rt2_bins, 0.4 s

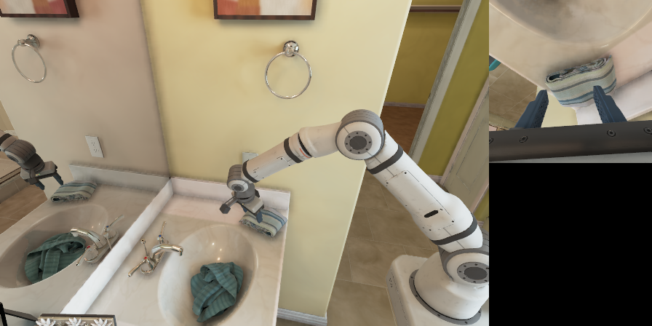R 630 -196 1024, -14 -34 -93, 83 -56 8, 62. Camera 498 548 1694, 18 -84 -51, -98 -21 0

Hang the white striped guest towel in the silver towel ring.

0 108 94 138 120 150 162 81
